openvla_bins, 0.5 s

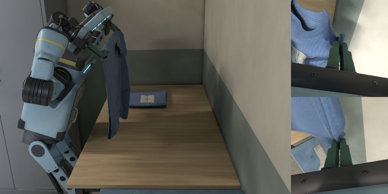R -189 -171 1310, 78 60 19, 62 -72 -31, 4. L -161 -388 1868, 79 59 17, 62 -73 -31, 5. Base. Camera 831, -3 -94 -34

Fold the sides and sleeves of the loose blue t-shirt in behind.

132 144 134 127 125 135 0 132 145 134 128 124 134 0 128 128 128
